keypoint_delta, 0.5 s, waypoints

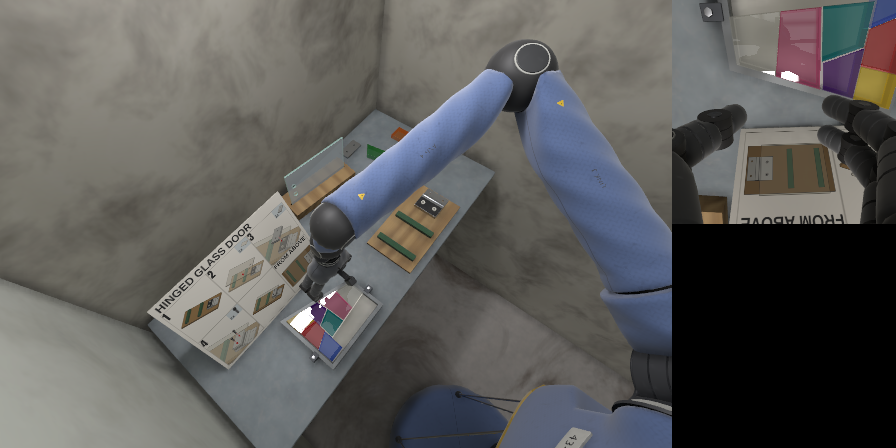R -62 880 307, -7 100 3, -70 -3 -71, 67, tips 0 -46 177, 15 44 179, -15 44 178. Base. Camera 990, -4 88 48, 100 4 0

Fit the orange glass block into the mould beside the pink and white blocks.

R571478669547501486467501519t500488500i500512500m500512500
